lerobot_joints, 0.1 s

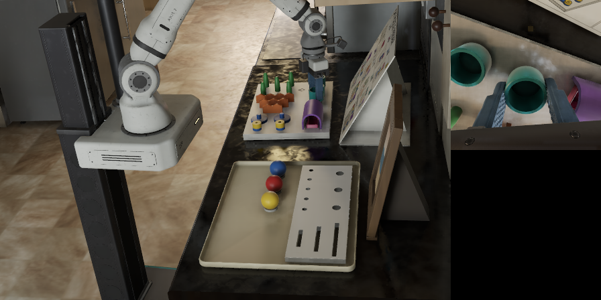R joints -25 32 106 0 42 -6, 530 218 67, -1 0 -100, 51 -86 0, 43. Torso joints 563. Base. Camera 871 -1664 939, -29 83 -48, 96 27 -11
{"j1.pos": -24.8, "j2.pos": 31.8, "j3.pos": 106.1, "j4.pos": 0.2, "j5.pos": 42.3, "j6.pos": -6.1, "grip.pos": 39, "t1.pos": 563.5, "forward.pos": 0.0, "left.pos": 0.0, "turn_left.pos": 0.0}

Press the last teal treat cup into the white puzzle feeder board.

{"j1.pos": -24.9, "j2.pos": 32.3, "j3.pos": 106.4, "j4.pos": 0.2, "j5.pos": 41.6, "j6.pos": -6.0, "grip.pos": 30, "t1.pos": 563.5, "forward.pos": 0.0, "left.pos": 0.0, "turn_left.pos": 0.0}
